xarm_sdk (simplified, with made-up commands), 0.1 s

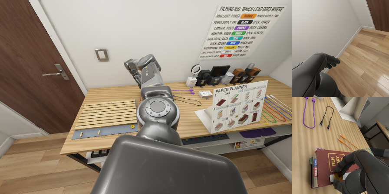R 185 -726 87, 0 0 -100, -92 38 0, 16, tips 15 32 124, 24 62 125, 6 64 125, -10 41 57, -22 41 51. L 271 339 515, 0 0 -100, -100 0 0, 96, tips 15 12 123, 21 -106 124, 4 -106 125, -13 -107 122, -28 -104 102. Base. Head -77 44. Camera 12 -83 623, 15 -70 -69, -97 -22 1
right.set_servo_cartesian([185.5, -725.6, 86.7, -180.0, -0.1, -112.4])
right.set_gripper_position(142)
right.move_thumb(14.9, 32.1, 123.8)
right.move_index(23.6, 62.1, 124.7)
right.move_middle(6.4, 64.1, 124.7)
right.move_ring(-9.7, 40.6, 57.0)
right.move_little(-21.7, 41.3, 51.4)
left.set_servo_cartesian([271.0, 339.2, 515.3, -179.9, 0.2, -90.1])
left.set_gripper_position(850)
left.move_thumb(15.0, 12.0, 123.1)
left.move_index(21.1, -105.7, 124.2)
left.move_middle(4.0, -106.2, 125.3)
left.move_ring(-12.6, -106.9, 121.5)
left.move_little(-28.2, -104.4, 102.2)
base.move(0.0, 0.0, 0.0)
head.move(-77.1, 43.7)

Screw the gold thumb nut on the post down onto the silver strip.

right.set_servo_cartesian([186.4, -725.4, 87.3, -179.9, 0.0, -122.9])
right.set_gripper_position(12)
right.move_thumb(15.9, 43.1, 120.8)
right.move_index(22.6, 57.7, 123.6)
right.move_middle(5.6, 57.6, 122.6)
right.move_ring(-9.7, 42.6, 56.0)
right.move_little(-21.6, 42.0, 50.9)
left.set_servo_cartesian([270.7, 339.7, 515.2, -180.0, 0.2, -90.1])
